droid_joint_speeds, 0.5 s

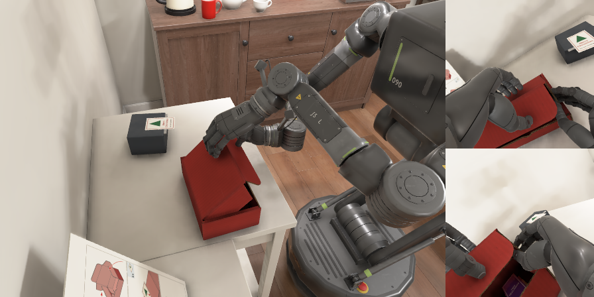R joints 33 21 -58 103 -54 -74 156, 576 -91 885, 92 36 -13, 38 -90 22, 0, tips 15 39 123, 22 55 124, 4 51 125, -12 46 120, -28 52 109. L joints 81 15 -71 94 37 -86 74, 575 -27 935, 12 -14 -98, -99 -1 -12, 55, tips 14 -11 124, 21 -81 126, 4 -81 126, -12 -82 121, -27 -83 109. Torso joints 234. Base. Camera 735 518 1444, -20 -71 -68, -96 27 0

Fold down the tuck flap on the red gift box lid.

[0.00, 0.00, 0.00, 0.00, 0.00, 0.00, 0.00, 0.93, 0.005, -0.037, 0.013, 0.002, 0.018, 0.005, 0.003, 0.025, 0.009, 0.000, 0.010, 0.000, 0.000, 0.008, 0.000, 0.00, 0.00, 0.00, -0.01, 0.00, 0.00, 0.00, 0.47, 0.002, -0.002, 0.000, 0.000, 0.000, 0.000, 0.000, 0.000, 0.000, 0.000, 0.000, 0.000, 0.000, 0.000, 0.000, 0.000, 0.000, 0.000, 0.000]
